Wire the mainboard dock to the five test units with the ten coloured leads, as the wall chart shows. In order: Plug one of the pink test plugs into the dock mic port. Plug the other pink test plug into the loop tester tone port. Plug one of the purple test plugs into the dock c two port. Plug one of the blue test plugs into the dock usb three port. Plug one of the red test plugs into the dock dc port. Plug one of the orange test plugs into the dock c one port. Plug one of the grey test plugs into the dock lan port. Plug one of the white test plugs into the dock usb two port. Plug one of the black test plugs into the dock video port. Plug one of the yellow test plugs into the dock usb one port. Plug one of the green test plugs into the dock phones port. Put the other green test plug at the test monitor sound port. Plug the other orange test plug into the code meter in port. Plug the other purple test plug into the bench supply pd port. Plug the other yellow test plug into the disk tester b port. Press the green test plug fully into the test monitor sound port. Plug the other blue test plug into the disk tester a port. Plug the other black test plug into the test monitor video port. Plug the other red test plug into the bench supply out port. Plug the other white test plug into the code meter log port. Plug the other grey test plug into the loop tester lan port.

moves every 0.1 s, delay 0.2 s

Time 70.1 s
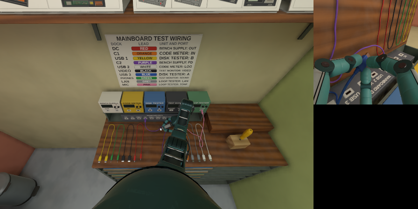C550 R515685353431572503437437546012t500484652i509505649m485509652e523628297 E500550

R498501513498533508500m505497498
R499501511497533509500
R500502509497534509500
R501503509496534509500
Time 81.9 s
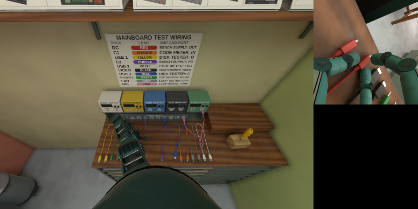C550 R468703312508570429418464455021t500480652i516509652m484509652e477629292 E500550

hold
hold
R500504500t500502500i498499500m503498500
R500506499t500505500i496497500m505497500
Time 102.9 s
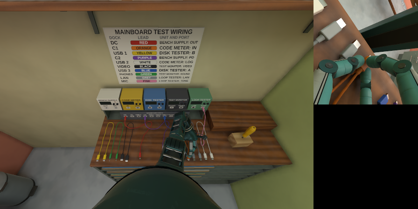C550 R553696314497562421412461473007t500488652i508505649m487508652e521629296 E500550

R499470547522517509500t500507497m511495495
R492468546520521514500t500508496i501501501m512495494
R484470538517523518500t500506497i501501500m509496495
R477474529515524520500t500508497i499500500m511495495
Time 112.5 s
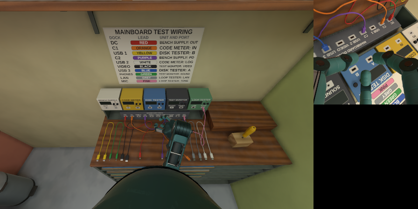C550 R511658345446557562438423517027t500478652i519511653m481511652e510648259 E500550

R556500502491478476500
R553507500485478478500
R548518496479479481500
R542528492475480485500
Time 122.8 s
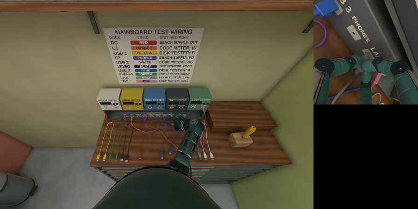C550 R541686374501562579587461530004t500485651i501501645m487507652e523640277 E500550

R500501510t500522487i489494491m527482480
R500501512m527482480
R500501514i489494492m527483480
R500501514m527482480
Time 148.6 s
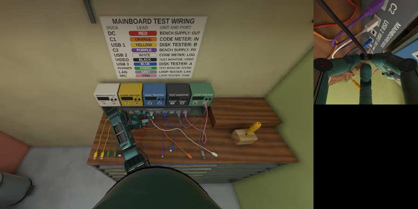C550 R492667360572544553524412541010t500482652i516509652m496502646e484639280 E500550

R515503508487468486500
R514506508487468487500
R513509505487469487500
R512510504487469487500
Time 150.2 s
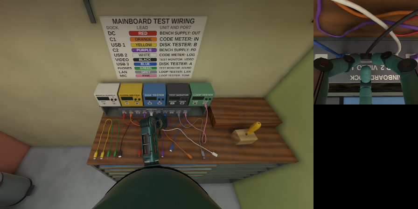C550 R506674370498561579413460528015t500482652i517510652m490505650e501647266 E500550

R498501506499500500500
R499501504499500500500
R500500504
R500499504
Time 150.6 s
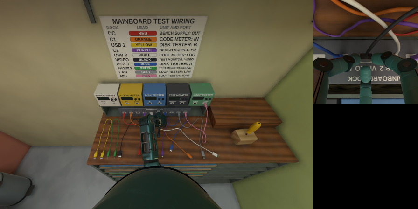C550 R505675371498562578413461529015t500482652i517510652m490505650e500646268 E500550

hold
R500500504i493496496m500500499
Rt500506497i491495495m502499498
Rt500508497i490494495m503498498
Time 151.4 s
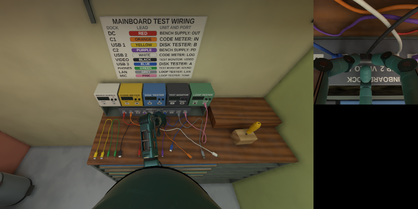C550 R505675373498563578413461530013t500482652i516509652m493504648e500645270 E500550

R500502505t500520489i476486484m512493491
R500501507t500521489i475485484
R500501508m504498498
R500500510
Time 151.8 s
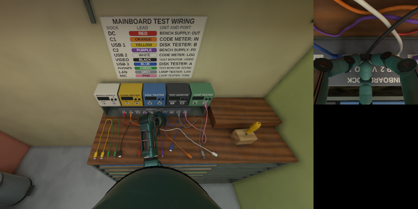C550 R505675374498563578413461530009t500483652i515509651m503498641e500645270 E500550

R500500512
R500500514
R500501513
R500500511
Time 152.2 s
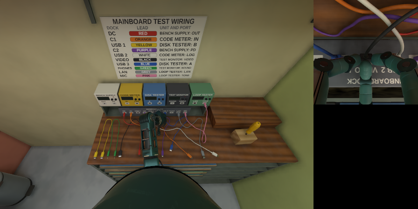C550 R505675375498564577413461530009t500483652i516509651m504498641e500645272 E500550

hold
hold
R500499503t500518491i477487486m501500500
R500499496t500516492i479488488m499501502
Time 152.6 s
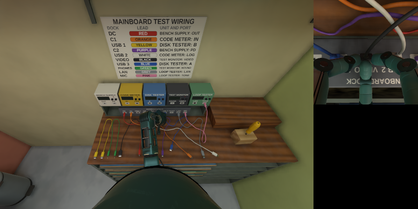C550 R505675377498564577413461530009t500483652i516509651m504498641e500644274 E500550

R500499496t500515493i481489489m498501502
R500499496t500514494i482490490m498501502
Rt500511495i485492492m495503503
Rt500510496i487493494m493504504
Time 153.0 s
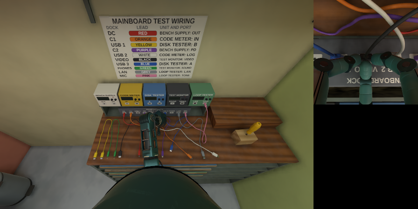C550 R505675374498563578413461530009t500483652i516509652m503498642e500645270 E500550

Rt500511495i486492493m495503503
Rt500512494i485491492m499501501
R500500498t500510496i488493494m502499499
R500500500t500503499i496498498m501499499
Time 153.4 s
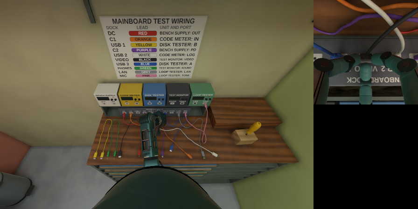C550 R505675374498563578413461530009t500482652i516509652m497502646e500645270 E500550

R500500502t500499500i501500500
Rt500499500i501501500m498501500
R500500499t500498500i501501500m497502501
R500500497t500498500i502501500m496502501
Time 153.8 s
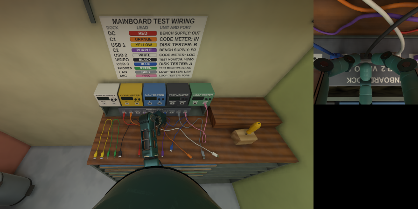C550 R505675375498563578413461530010t500481653i517510653m498501645e500645271 E500550

R500500495t500495499i504502499m492504502
R500500493m489506504
R500500491t500498500i502501500m488507505
Rm490506504
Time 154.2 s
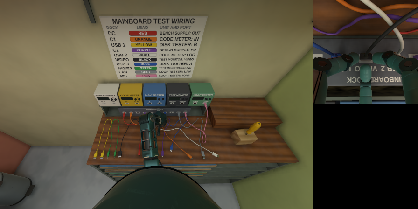C550 R505675373498563578413461530017t500478653i519511652m494503646e500645270 E500550

Rm493504503
hold
hold
R500491493t500499500m498501501
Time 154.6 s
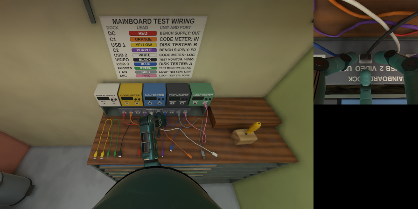C550 R505675371498563578413461530029t500476653i521512652m482510651e500646268 E500550

R500484486501502501500i501500500
R495485486504510507500
R489492491507519514500m499501500
R484496493510524518500
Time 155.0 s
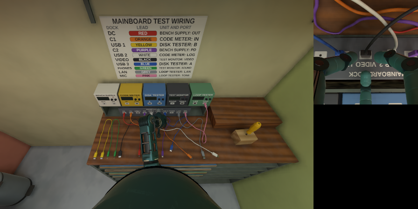C550 R505671369499562578413460530031t500476653i521512652m480512652e500646266 E500550

R482498491510526520500
R479499485509527520500
R475500481509527521500
R472501480509527521500
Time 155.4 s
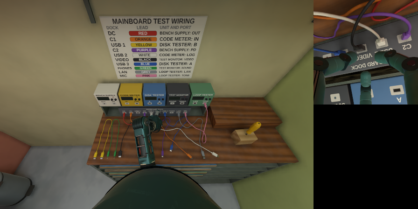C550 R501669366508555583433441545033t500475653i522513652m479512652e498647264 E500550

R471501481508527521500
R470500483507528521500
R469501483506528521500
R466501483505528521500
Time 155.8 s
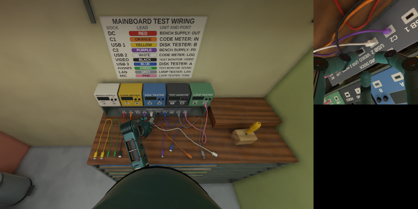C550 R490669357528549583479419555033t500475653i522513652m478512652e495647262 E500550

R464501483504528521500
R460500486502529521500
R457500488500529521500
R455499491496529520500
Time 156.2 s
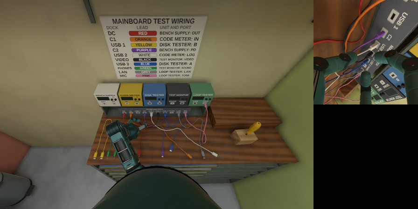C550 R476669349544554572524416548033t500475653i522513652m478512652e489646265 E500550

R455499493493528519500
R458497494489528517500
R461498492486528516500
R464499489483528515500
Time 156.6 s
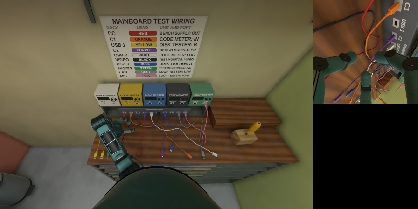C550 R461670345552567552559427535033t500475653i522513652m478512652e478640274 E500550

R466501486482527514500
R466502484481527513500
R465503483480527513500
R466503482480527512500
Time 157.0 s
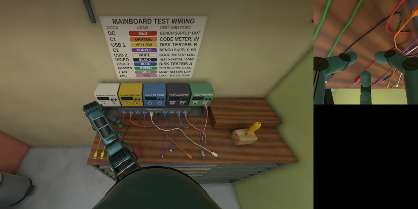C550 R443670339549587511585450517033t500475653i522513652m478512652e469629286 E500550

R468505482479527511500
R475508479478526509500
R482511475477526507500
R489512472477523504500
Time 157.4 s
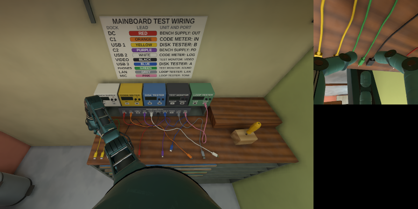C550 R428671330531590470594466494033t500475653i522513652m478512652e466621294 E500550

R494512472477520502500
R498511477480516501500
R501509484485512500500
R501505493493507500500
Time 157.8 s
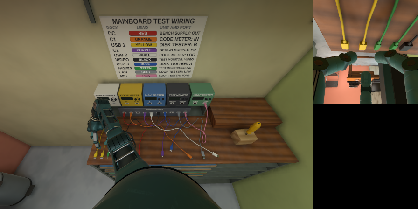C550 R422675318510575435591466475033t500475653i522513652m478512652e468621296 E500550

hold
R500500500500500501500
hold
R500500500500500500500
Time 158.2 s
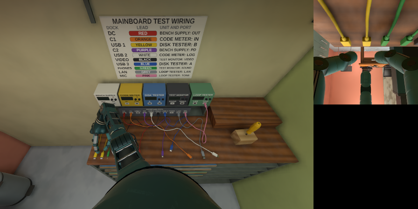C550 R422677314502566425587462469033t500475653i522513652m478512652e471622296 E500550

hold
hold
R501508501t500502500i498499500m502499500
R502515502500501500500t500505498i494497498m506497498
R502519502t500502500i498499500m502499500
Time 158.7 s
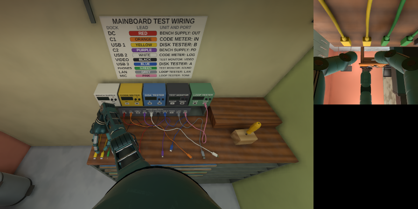C550 R422678314502566425587462469033t500475653i522513652m478512652e471622296 E500550

R501518500
R501512493
R500506487
R500502488
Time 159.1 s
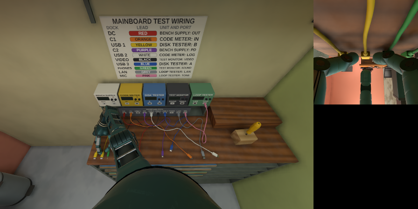C550 R423685314501565424587462468027t500478652i519511652m481511652e470619298 E500550

hold
Rt500498500
hold
Rt500497500
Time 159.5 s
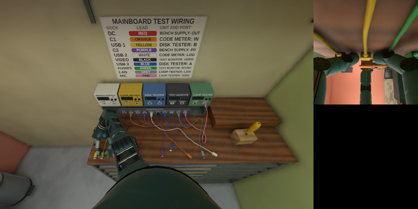C550 R422685311501566425587463468027t500479652i519511652m481511652e471624295 E500550

Rt500497501
hold
Rt500497502i501501501
hold
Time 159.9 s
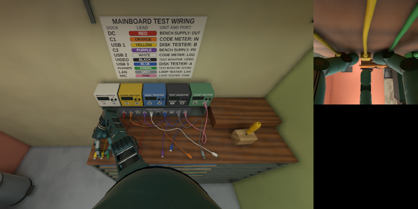C550 R422685311501566425587462468027t500478652i519511652m481511652e471624295 E500550

R500503500t500502501i496498500m504498500
R500506500t500504501
R501508499t500504500i495497500m504498500
Rt500504501i496498500m504498500
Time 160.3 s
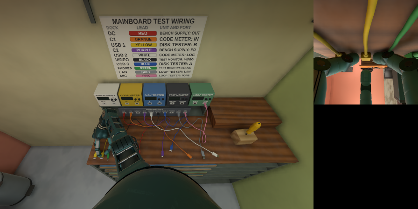C550 R422686311501566425587463468024t500480652i518510653m482510652e471624295 E500550

Rt500498500i501500500m504498500
R501506499t500499501i499500500m501500500
Rt500503499i494497498m505497498
Rt500504499i493496498m505497497
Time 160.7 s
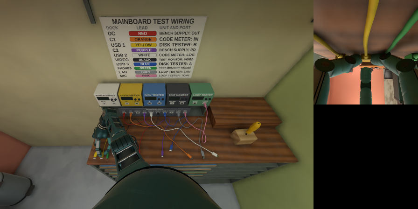C550 R422686311501566425587463468016t500484652i515509652m487508653e470623296 E500550

hold
hold
hold
hold
R497499507505497500500
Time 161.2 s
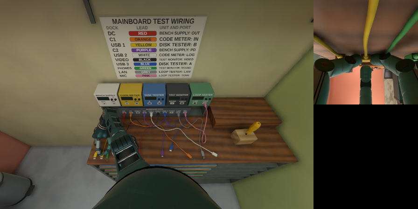C550 R422686311501566425587463468011t500484652i514508652m491505650e470623296 E500550

R494492517510493501500t500507497i490494495m503498498
R493483529516486501500t500510495i486492492m507496495
R497478534518480499500t500508497i490494495m503498498
R504475533518475496500t500505499i494496497m498501502
R512476528516472492500
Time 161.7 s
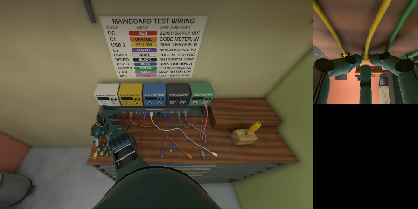C550 R421683317507574434590467473009t500484652i514508652m494503648e468620297 E500550

R520479522513469489500t500505498
R525482518511468488500t500506497i493496496m499500500
R526484518510468488500t500507497i491495496m502499499
R525484521510469487500t500508496i490494495m503498498
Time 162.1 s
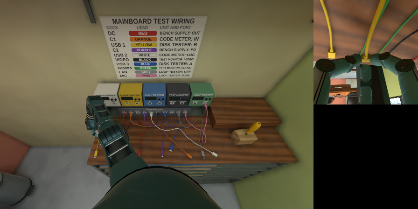C550 R426674330535585461592462501010t500484653i514508653m493504650e461611300 E500550

R523486524509469487500t500509496i488493494m504498498
R522490525509468487500t500510495i487492493m504498497
R521495525509468487500t500508496i488493494m502499499
R520500525509468486500t500509495i487493493m502499499
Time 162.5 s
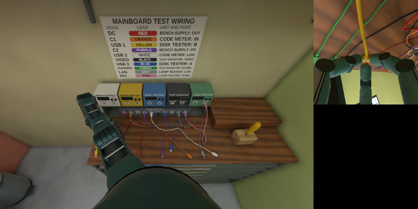C550 R437668340560580494577445532008t500485652i514508652m495503648e458611298 E500550

R521502525509469485500t500510495i486492492m502499499
R522503524508469485500
R523504521506469484500
R524505518504469483500
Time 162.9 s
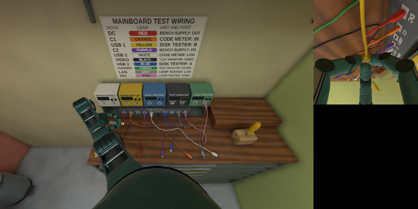C550 R445666352568566533545428552006t500485652i514508652m498501647e459617293 E500550

R523504515501469484500
R522503513497468484500
R521504511493469485500t500509496i488493494m498501501
R519507508490469486500t500510495i487493493m499500500
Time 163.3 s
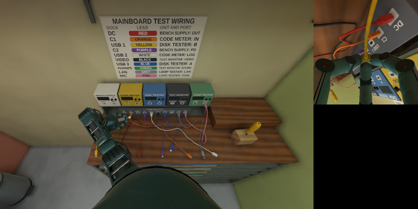C550 R455667360558549565503419558005t500485652i514508652m499501646e466628285 E500550

R517509506488470486500t500509496i488493494m499501501
R516510505487470486500t500505498i492496496m495503503
R515509507487470487500t500504498i494497497m494503503
R513508509487470488500
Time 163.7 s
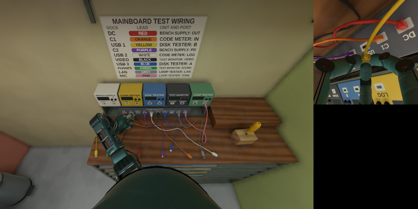C550 R461669364539548579466428561006t500485652i514508652m498501646e475637278 E500550

R512506509488472488500
R511505507489474488500i493496497
R510504505491478490500
R508503504493483493500
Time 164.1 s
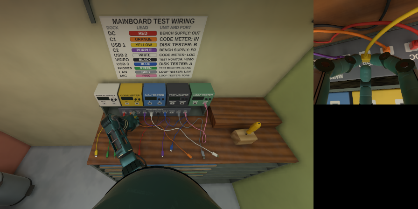C550 R467673368512559580428450548011t500484652i514508652m492504649e482640276 E500550

R505502502497491496500
hold
hold
hold
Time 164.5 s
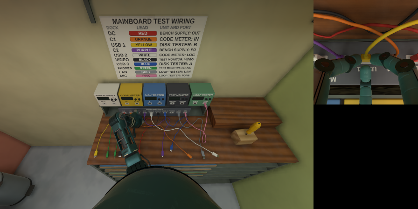C550 R470675370499566575413462532011t500484652i514508653m492505649e486641275 E500550

R498500503499500500500
R498500507498499501500
R499500507
R500500505
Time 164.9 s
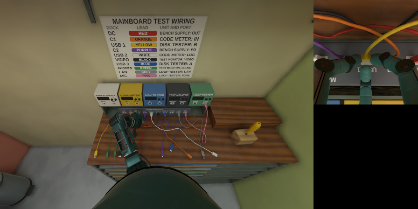C550 R470675370500566575413463532011t500484652i514508653m492505649e486641275 E500550

R500500503
R500499503
R500499503
R500500504
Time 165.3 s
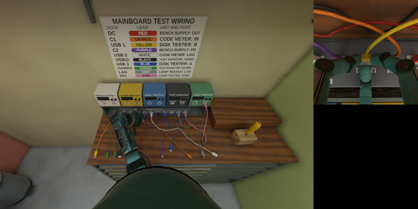C550 R469675372498567574413463532011t500484652i514508653m492505649e485640277 E500550

Rt500505498i492496496m501500500
Rt500506497i491495495m502499499
Rt500508497i489494495m503498499
Rt500509496i488494494m504497497
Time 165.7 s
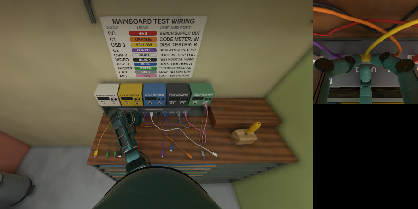C550 R469675373498567574413463532011t500484652i514508653m492505649e485640279 E500550

Rt500512495i485491492m507496496
R500501504t500518490i477487484m514492490
R500502505t500521488i473485481m514492489
R500501507500500500500
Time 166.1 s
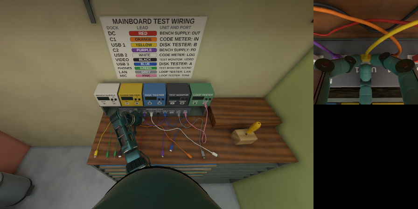C550 R469675373498567574413463532008t500484652i514508652m495503647e485640279 E500550

R500501508m506496496
R500501510m504498498
R499501511
R499500513
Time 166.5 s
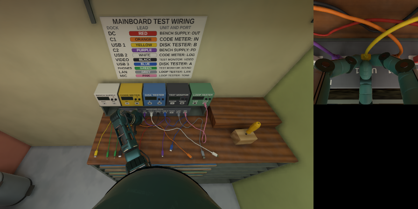C550 R469675374499568573413463532007t500485651i513508652m505497641e485639280 E500550

R500500514
R500501511t500521489i473484481m502499500
Ri473485482m504497498
hold
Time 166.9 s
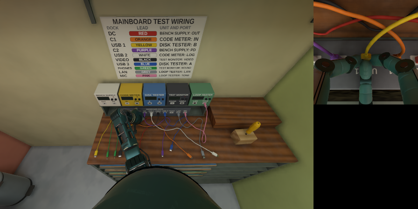C550 R469676376499568573413463533007t500485651i514508652m505497640e484638282 E500550

hold
R500500502t500518491i476486485m501499500
R500499496t500516492i479488487m499501502
R500500495t500515493i480489488m498501502
